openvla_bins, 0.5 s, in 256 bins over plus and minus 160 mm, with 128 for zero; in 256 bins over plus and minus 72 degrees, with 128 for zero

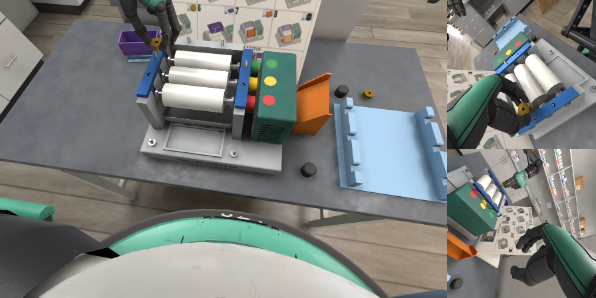R 337 -222 286, -11 -9 99, -94 -32 -14, 33, tips 15 23 125, 23 71 125, 6 71 125, -10 40 66, -22 39 60. L -137 -220 399, -10 40 91, -97 -24 0, 18, tips 15 -29 124, 24 -62 125, 6 -64 125, -11 -43 56, -22 -42 51. Base. Head 9 60. Camera 1297, -1 -41 -91

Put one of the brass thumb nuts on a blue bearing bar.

128 128 128 128 128 128 88 128 128 128 128 128 128 128 128 128 128 128 128 128 128 128 119 125 132 128 127 124 10 128 128 128 128 128 128 128 128 128 128 128 128 128 128 128 128 128 128 128 128
